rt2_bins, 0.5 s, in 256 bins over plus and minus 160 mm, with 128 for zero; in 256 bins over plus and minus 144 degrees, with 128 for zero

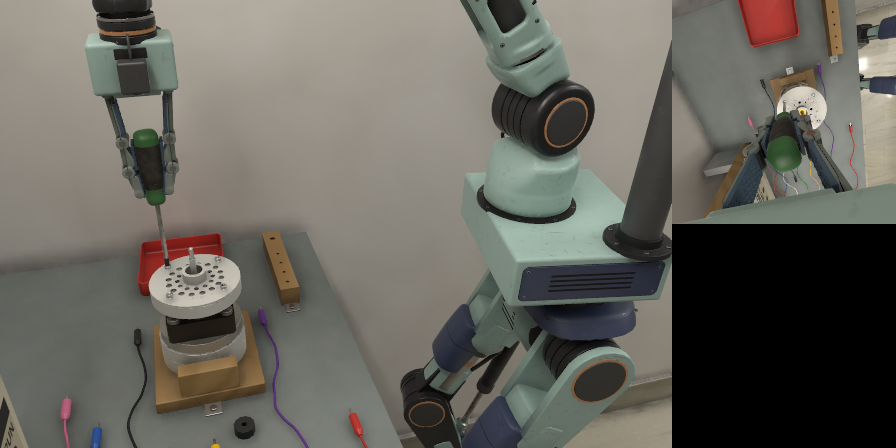R 572 85 295, 0 1 -100, -98 -20 -1, 26. Base. Camera 385 810 642, -6 -86 -51, -100 7 0

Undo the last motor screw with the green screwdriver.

0 129 130 129 128 128 181 255 128 128 128
